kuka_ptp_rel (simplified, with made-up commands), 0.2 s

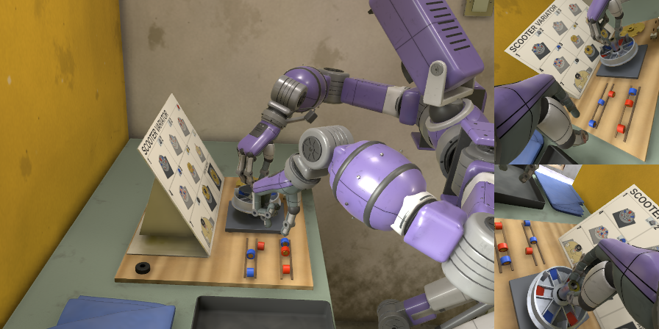R joints 127 39 -81 111 76 -66 31, 533 -18 118, 0 0 -100, 71 70 0, 15, tips 15 32 124, 23 63 125, 6 60 124, -10 43 56. L joints 131 80 -77 125 93 -67 12, 471 240 149, 0 0 -100, -82 57 0, 14, tips 15 -26 124, 15 -67 125, 6 -44 74, -10 -40 66. Torso joints 251. Base. Camera 440 1114 657, 9 -91 -40, -99 -11 2

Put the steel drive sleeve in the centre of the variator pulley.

R: PTP_REL {A1 -1.74, A2 0.39, A3 -0.65, A4 0.63, A5 -1.99, A6 1.11, A7 0.38}
R: GRIP(0.2)
R: SET_middle({middle_x 0.1, middle_y 1.1, middle_z 0.0})
L: GRIP(13.6)
